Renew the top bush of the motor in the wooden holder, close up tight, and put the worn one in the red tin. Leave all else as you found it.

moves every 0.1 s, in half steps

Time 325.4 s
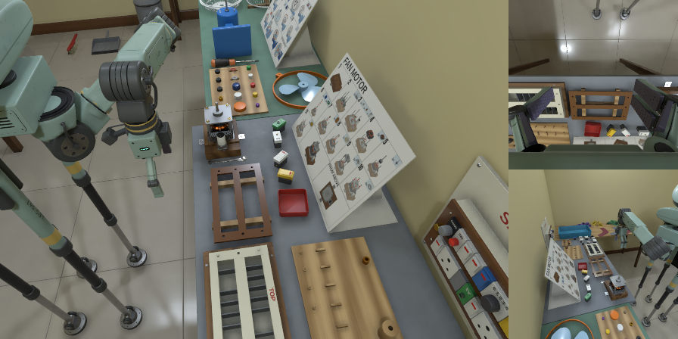C549 R441643373500600500486500599120e432603460

hold
B501498500
B502494500
B504488500
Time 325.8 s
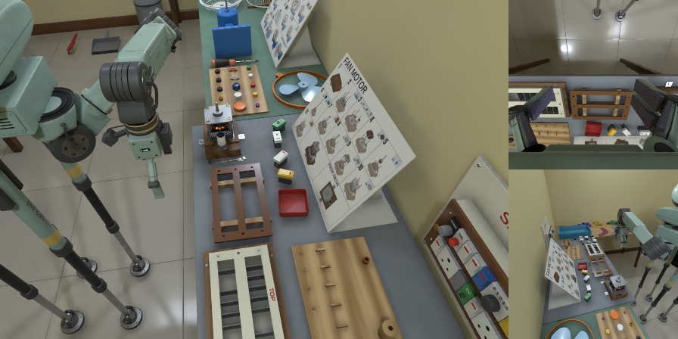C549 R441643371500600500486500599120e433603459

B506481500
B509475500
B510471500
B512467500
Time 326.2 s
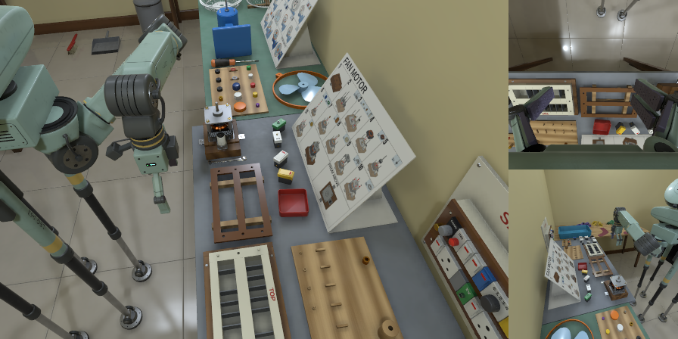C549 R447643361500600500486500599120e437603450

B513463500
B514460500
B514460500
B514459500
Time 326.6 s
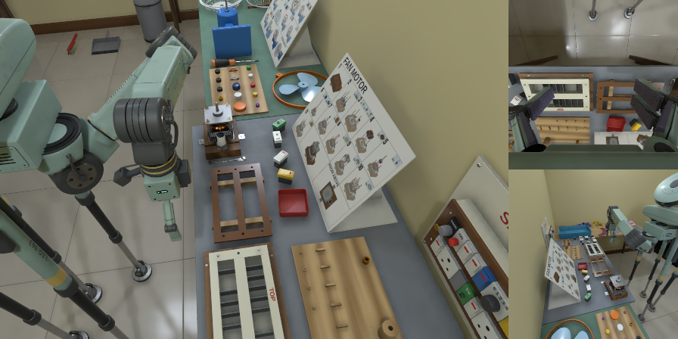C549 R454643346500600500486500599120e446603434

B513460500
B513462500
B513464500
B512467500
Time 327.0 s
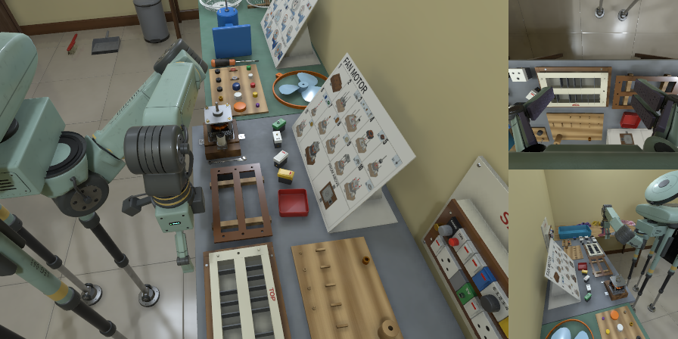C549 R463643328500600500486500599120e454603418

B510472500
B508476500
B506482500
B504488500
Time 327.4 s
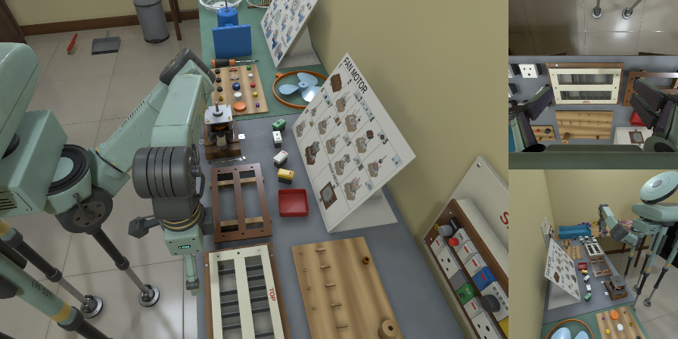C549 R468643319500600500486500599120e459603408

hold
hold
hold
hold
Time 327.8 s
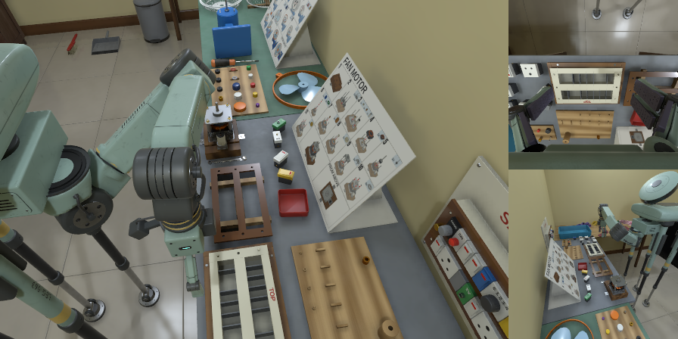C549 R468643319500600500486500599120e459603407

hold
R499494517500496500460
R498488540500492500460
R497486565500488500460
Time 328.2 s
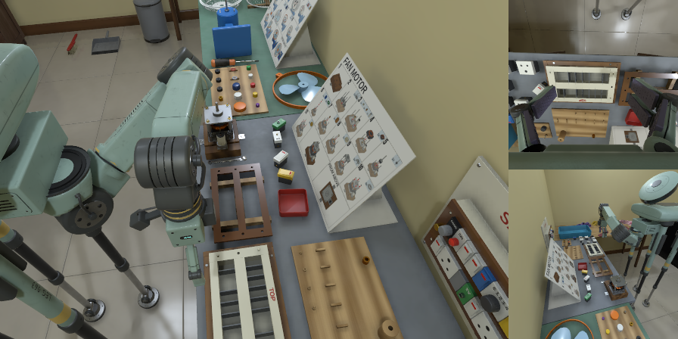C549 R468641325500600500482500598111e457603410

R497486583500488500460
R496486603500488500460
R496484617501488501460e408522578
R494484624501488501460e377500573
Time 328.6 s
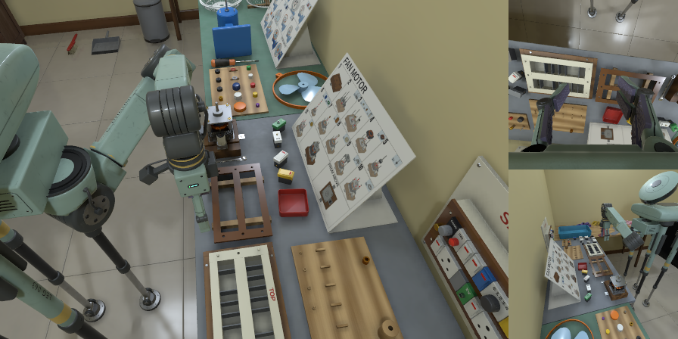C549 R467638348500600499473501596075e442610426

R494486624503488500460e365490560
R495488629503486500500e362492547
R495488626501488501500e371494531
R494488627501488501500e376494518
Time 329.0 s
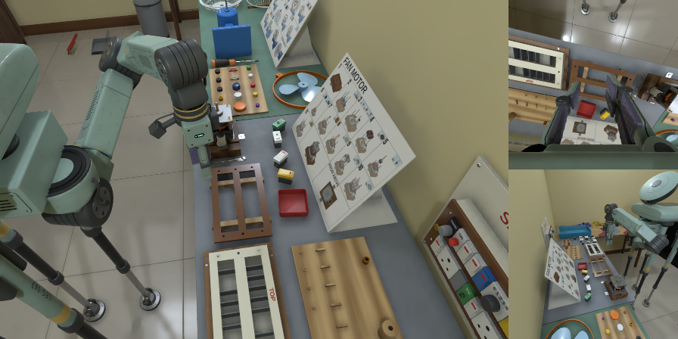C549 R466635376500600499464501593040e413609437

R495490626503488500500e388492507
R495492629503488500500e395488498
R495492629503488500500e413490493
R496494630503486500500e428490489
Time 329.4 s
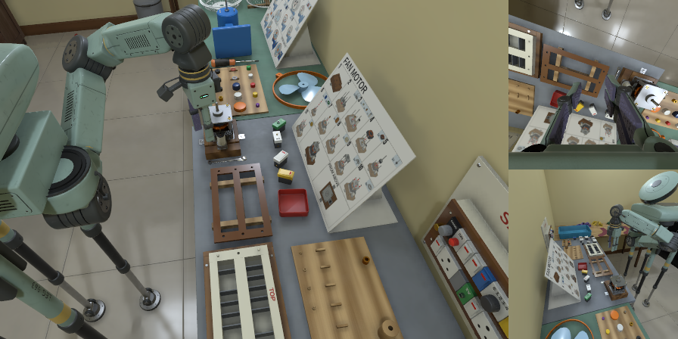C549 R465633403500600499456501590040e391608438

R496498630501486499500e447498492
R495502629501488499500e462508497
R497504627503488500500e473504497
R497510624503486500500e479492492
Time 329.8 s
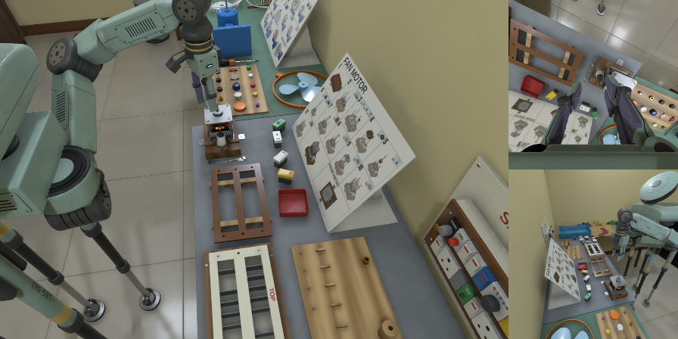C549 R464634428500600499448501585040e382609437

R497518616503486500500e489498497
R497528598503486500500e496512504
R499538571503488500500e495518507
R501538540503492500500
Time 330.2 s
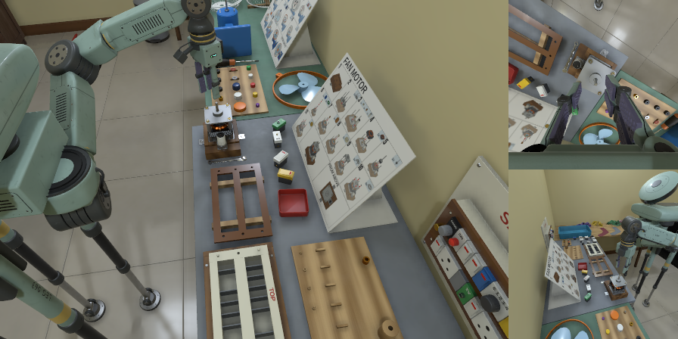C549 R463640450500600499439500579040e380610437

R502532514
R501520501
hold
hold
hold
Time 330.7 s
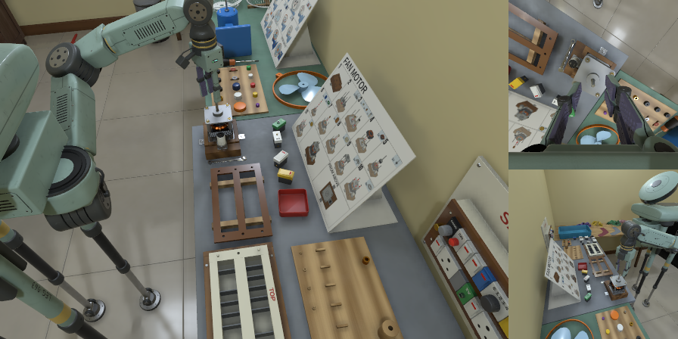C549 R463644450500600500439500579040e379613438

hold
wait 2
R501490499
R501482499500496500474
R496486493500480500500
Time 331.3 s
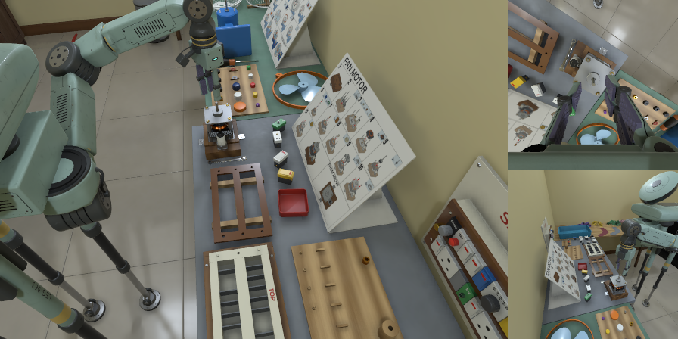C549 R463642450500600500438500578039e380611438

R488498484500462500500
R481520476500448500500
R479542471500440500500
R485554478500450500500
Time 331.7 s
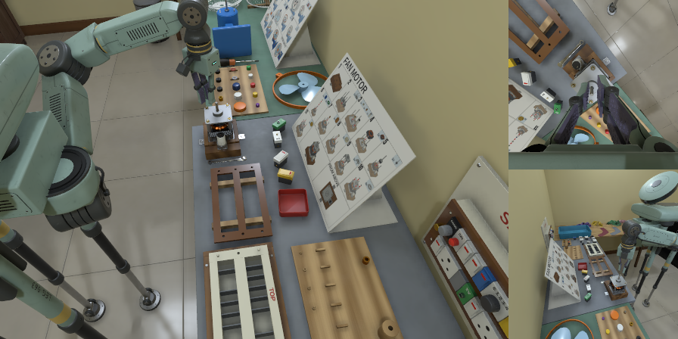C549 R460644446500600500417500556014e374610435

R491554487499466499500e478508496
R497544494499484499500e486508499
R499530499
R500514500500500500500
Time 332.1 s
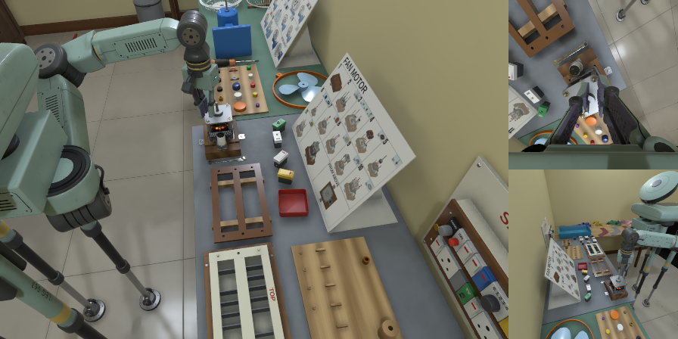C549 R459655444500600500407500537014e370612435

hold
hold
hold
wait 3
R500510500
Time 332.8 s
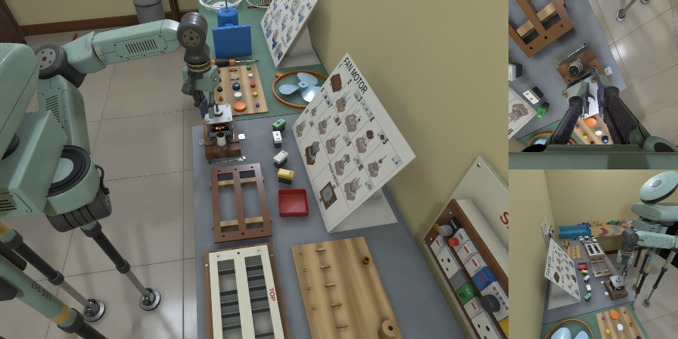C549 R459656444500600500407500537014e370612435

R500520500
R500522500
R500518500
R500510500
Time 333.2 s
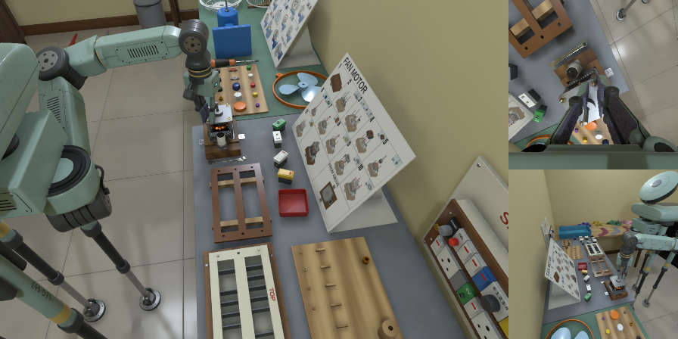C549 R459660444500600500407500537014e370614436

hold
hold
R500500500500500500486
hold
hold
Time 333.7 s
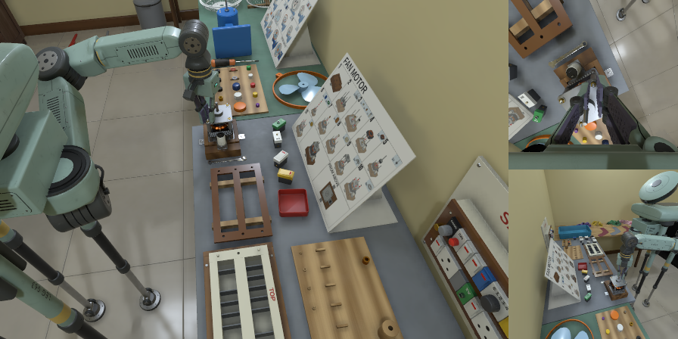C549 R459660444500600500407500537008e370614436

hold
hold
hold
hold
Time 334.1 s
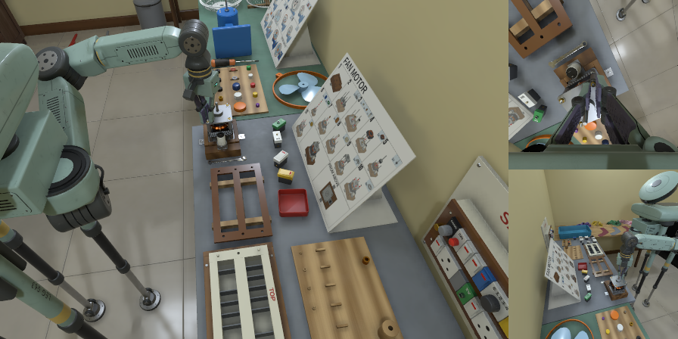C549 R459660444500600500407500537007e370614436

hold
hold
hold
hold
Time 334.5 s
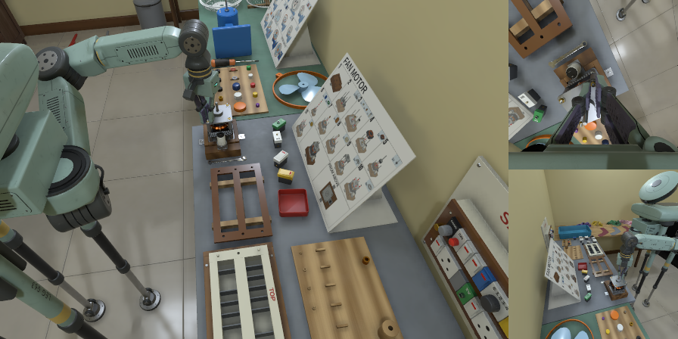C549 R459660444500600500407500537007e370614436

R500502500500472500500
R499502501500442500500
R496502501500414500500e493482490
R494502500500392500500e493492493
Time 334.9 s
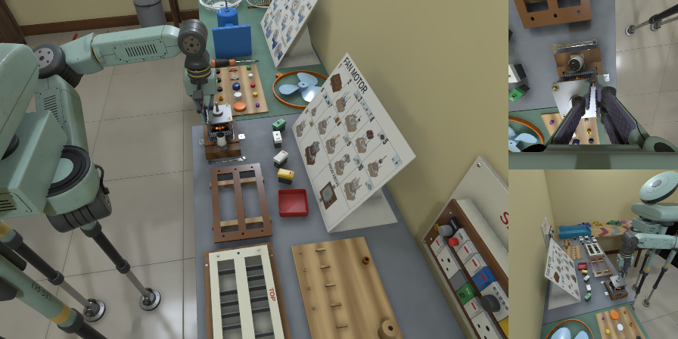C549 R458660444500600500401500489007e369611434

R496502498500382500500e493504498
R494502497500380500500e492498497
R496502496500382500500e493500498
R497502494500380500500e494496497
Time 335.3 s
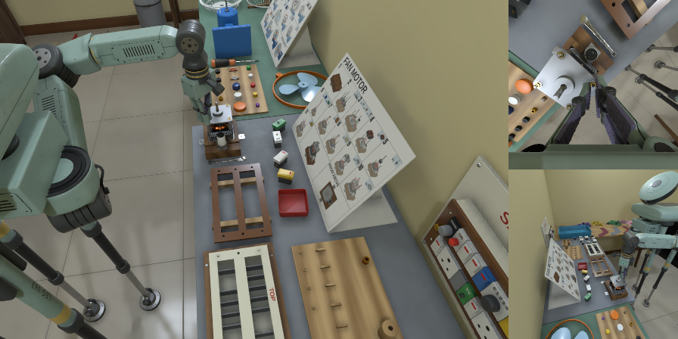C549 R457660443500600500447500415007e368611434

R497502494500382500500e497504500
R500502494500380500500e497502500
R502502493500380500500e500500500
R503502494500382500500e503504503
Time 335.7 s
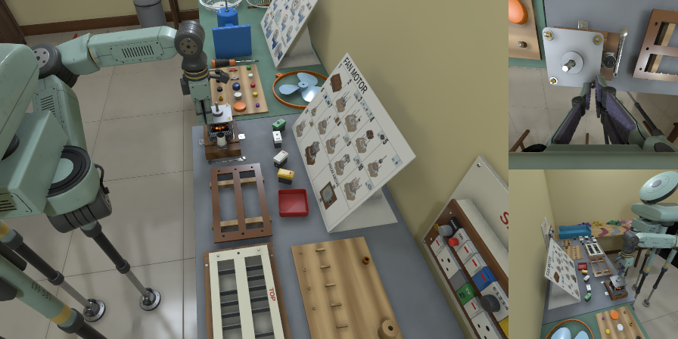C549 R457660442500600500522500403007e367611433

R503500494500380500500e503500500
R504500496500380500500e503504503
R506500497500382500500e504498502
R506500497500380500500e507504505
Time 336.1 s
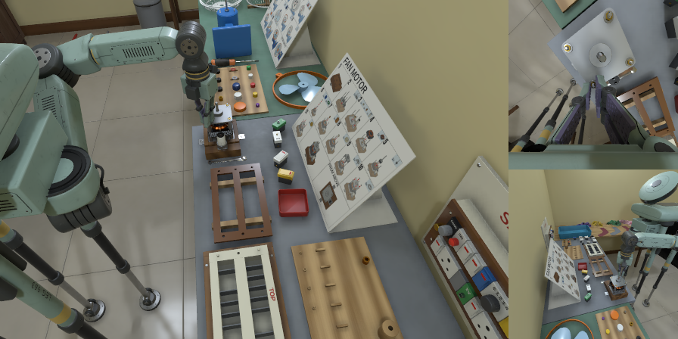C549 R458660441500600500594500467007e368611434

R507500499500384500500e507504505
R508500500500380500500e507498502
R507500502500382500500e508502503
R506500503500380500500e506496500
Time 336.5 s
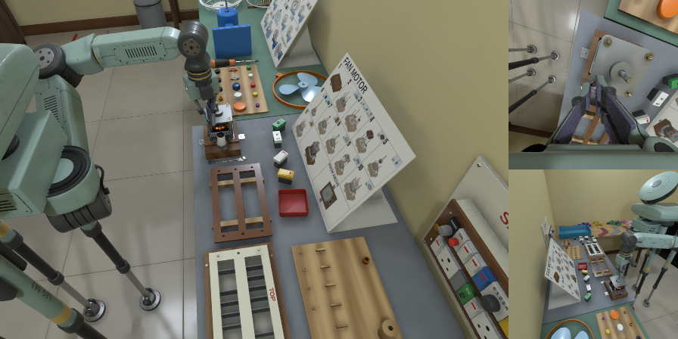C549 R459660441500600500585500553007e369611435

R505500506500380500500e504498502
R504500504500390500510e504494499
R503500503500430500507
hold
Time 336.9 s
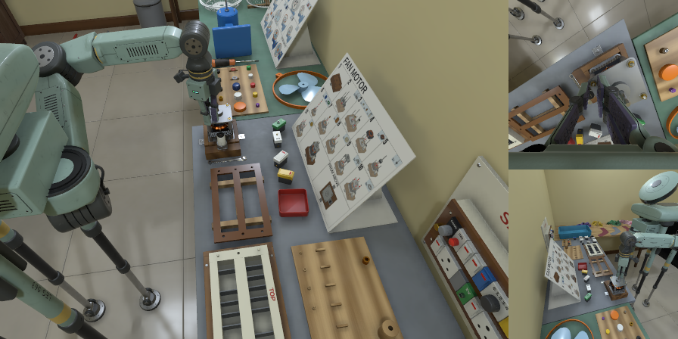C549 R460660442500600500536500593014e370610434

R500500500500496500500
R500500500500508500500
R499500499500550500500
R497500497500592500500e502540517
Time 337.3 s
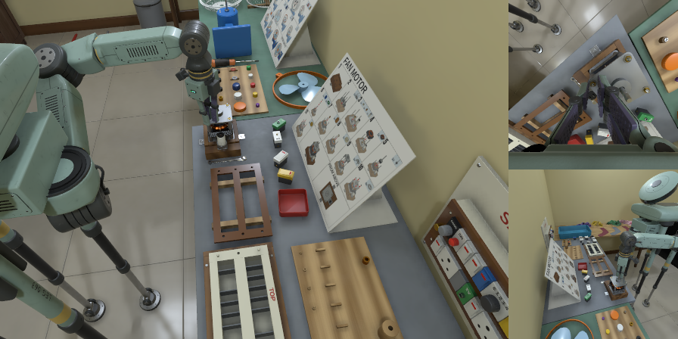C549 R459660441500600500559500581014e370611435

R496500496500612500500
R496500496500614500500
R494500497500614500500e497512503
R493500498500614500500e494498497
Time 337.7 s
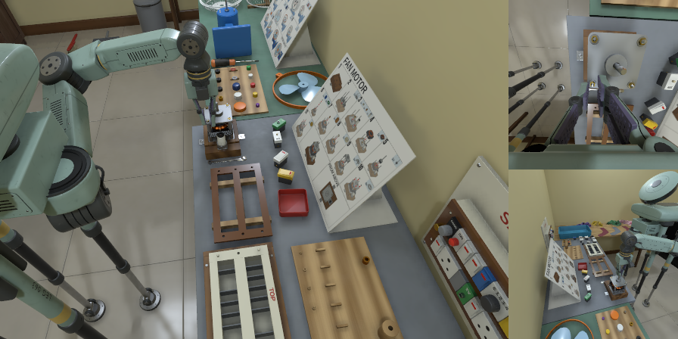C549 R459660441500600500598500518014e370618437

R493500501500612500500e494496497
R494500503500616500500e494502500
R494500503500616500500e496498498
R496500504500618500500e493494495
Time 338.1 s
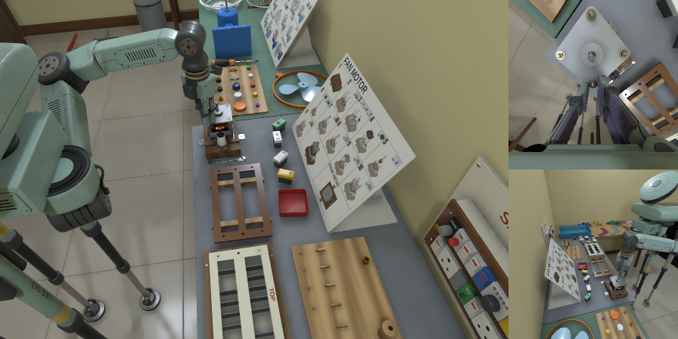C549 R457660441500600500571500429014e369618437

R497500506500618500500e496500498
R497500506500616500500e496498498
R498500507500616500500e497502500
R500500506500616500500e499498499
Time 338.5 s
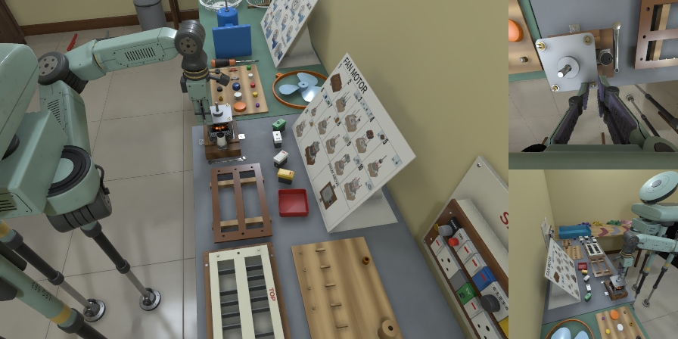C549 R457660442500600500490500400014e368618437

R503500506500616500500e501502501
R503500506500614500500e503496500
R504500504500614500500e504500502
R504500504500614500500e504500502
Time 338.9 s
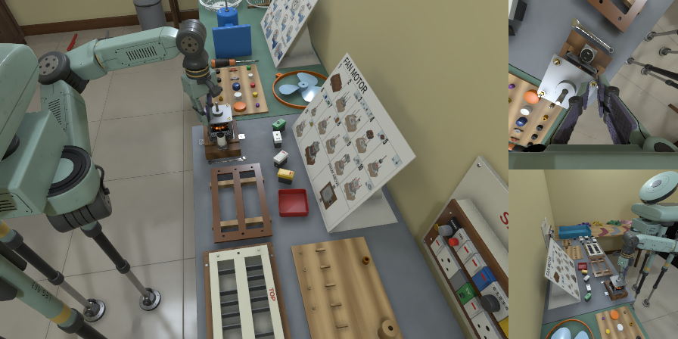C549 R457660443500600500418500443014e369618437

R506500503500616500500e504500502
R507500502500616500500e507506505
R507500499500614500500e506502503
R507500499500616500500e504500502
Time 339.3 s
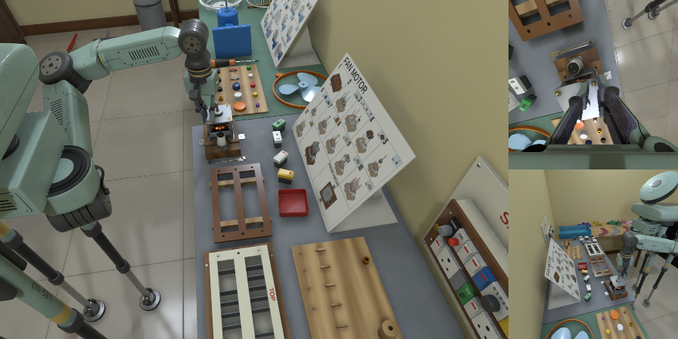C549 R459660444500600500404500526014e371618438

R506500497500616500500e503496500
R503500497500606500492
R501500499500566500500
R501502499500524500500
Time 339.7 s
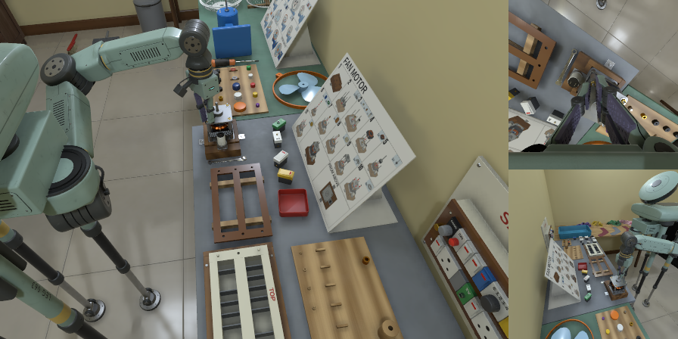C549 R459660443500600500437500578008e372620438

R500500500500504500500
R500500500
R500500500500498500497
hold
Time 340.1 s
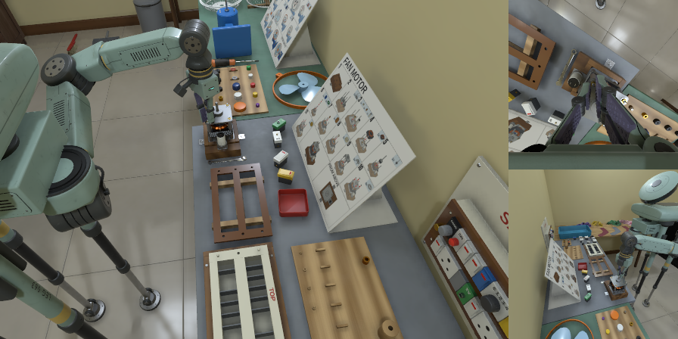C549 R459660443500600500437500578007e372620439

hold
R499500501500452500500e493476490
R497500503500404500500
R494500503500386500500
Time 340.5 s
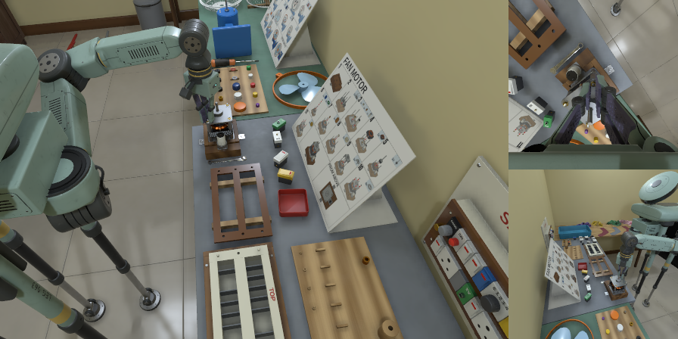C549 R459660444500600500409500542007e371616437

R493500501500384500500
R494500500500384500500e492478488
R496500498500386500500e493488493
R494500497500386500500e494502500
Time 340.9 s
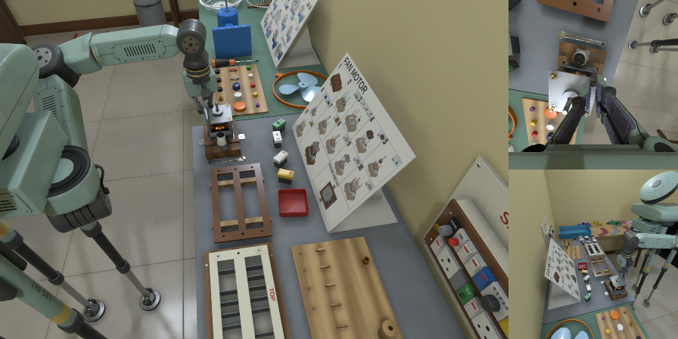C549 R457660444500600500410500457007e368611434

R496500496500386500500e496506501
R497500494500384500500e497504500
R497500494500384500500e496494496
R500500494500384500500e499496499
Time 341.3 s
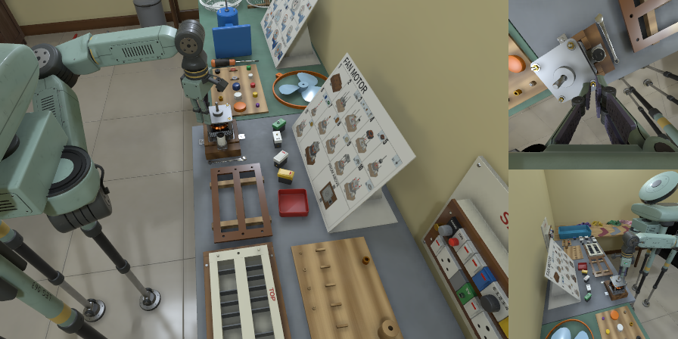C549 R456660443500600500475500403007e367611434

R500500494500386500500e500504503
R503500494500382500500e500500500
R503500494500384500500e503506503
R504500496500382500500e503500500
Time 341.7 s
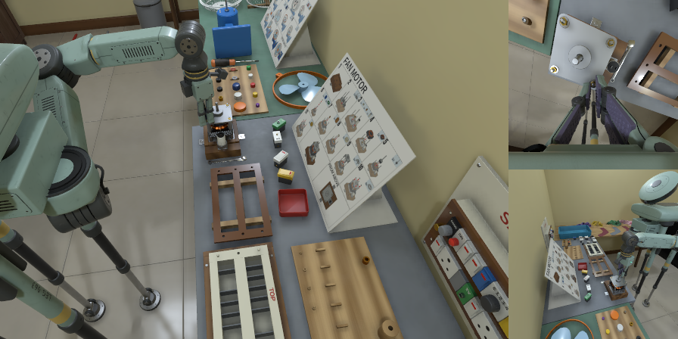C549 R457660441500600500558500419007e368611434

R504500496500386500500e503502503
R506500497501386499500e501494499
R507500499501384499500e504500502
R506500500500384500500e506502503
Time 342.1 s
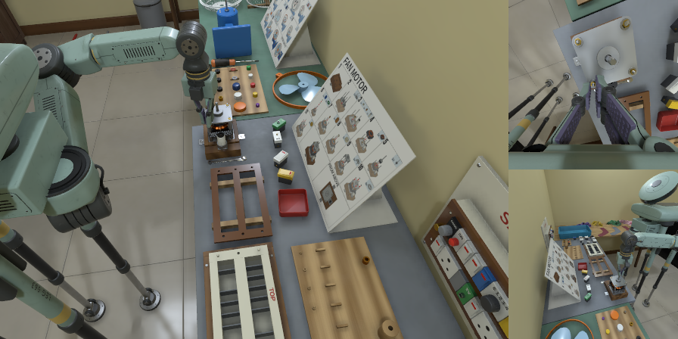C549 R458660441500600500600500492007e369611434

R507500502500386500500e507498502
R506500503500382500500e506504503
R506500503500384500500e503498500
R504500504500384500500e504500502
